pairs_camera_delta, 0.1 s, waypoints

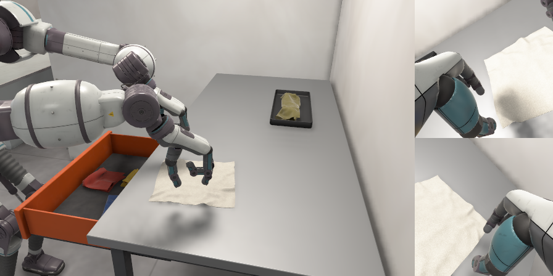R -42 109 891, -2 90 44, 98 -6 16, 32, tips 21 22 153, 21 95 154, 8 54 93. L -117 0 1107, -1 90 44, -100 0 -2, 33, tips 21 -21 153, 22 -95 155, 8 -54 93. Base. Camera 1435, 0 -90 -44

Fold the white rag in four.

R: position x=-1 y=+6 z=+9 rotation rx=+0.0 ry=+2.2 rz=+1.1 grip=+1 thumb thumb_x=+0 thumb_y=-1 thumb_z=+0 index index_x=+0 index_y=+0 index_z=+0 middle middle_x=+0 middle_y=+0 middle_z=+0 | L: position x=+27 y=+12 z=-3 rotation rx=-0.3 ry=-0.5 rz=-1.0 thumb thumb_x=+0 thumb_y=+0 thumb_z=+0 index index_x=+0 index_y=+1 index_z=+0 middle middle_x=+0 middle_y=+0 middle_z=+0 | base forward=+1 left=+0 turn_left=+0.0
